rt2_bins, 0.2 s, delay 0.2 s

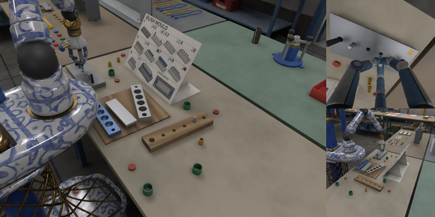R 360 323 77, 1 1 -100, 32 95 1, 4, tips 0 -9 145, 7 4 146, -11 6 146. Base. Camera -172 -701 707, 58 50 -64, 68 -73 3

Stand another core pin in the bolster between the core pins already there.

0 128 128 119 128 128 128 232 128 128 128 128 128 128 128 128 128 128 128 128
